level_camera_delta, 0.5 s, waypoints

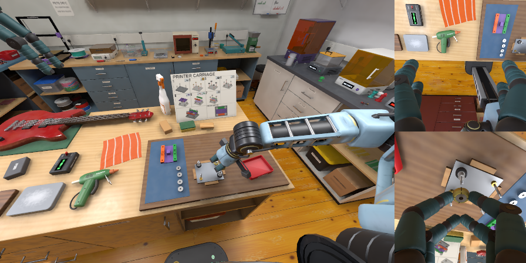R 95 465 286, -16 95 25, -85 0 -53, 18, tips 19 -16 130, 19 18 131, -19 7 127, -19 -7 127. L -372 97 282, 0 100 0, 98 0 17, 112, tips 19 66 131, 19 -66 131, -19 -66 131, -19 66 131. Base. Head -10 45. Camera 1448, 0 71 70, 100 0 0

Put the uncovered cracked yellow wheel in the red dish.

R679518522500512499485t500508497i500488496m500498499r500502499 L501500500500500500500 B500500500
